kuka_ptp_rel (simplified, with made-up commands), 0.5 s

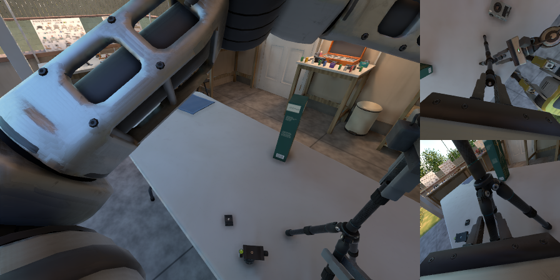R joints 24 51 -68 113 -24 -13 -96, 420 -68 152, 64 69 -34, 65 -72 -25, 27. L joints 120 -6 -118 68 131 -77 157, 456 -68 369, 0 1 -100, -99 -10 0, 19. Torso joints 477. Base. Camera 108 54 623, 62 49 -61, 62 -79 0

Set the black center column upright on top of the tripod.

R: PTP_REL {A1 0.03, A2 0.32, A3 0.00, A4 0.44, A5 0.14, A6 -0.12, A7 0.10}
R: GRIP(14.9)
L: PTP_REL {A1 -0.89, A2 0.56, A3 1.75, A4 0.26, A5 -2.08, A6 -0.94, A7 -15.95}
L: GRIP(11.9)
SET_torso({t1 -0.9})
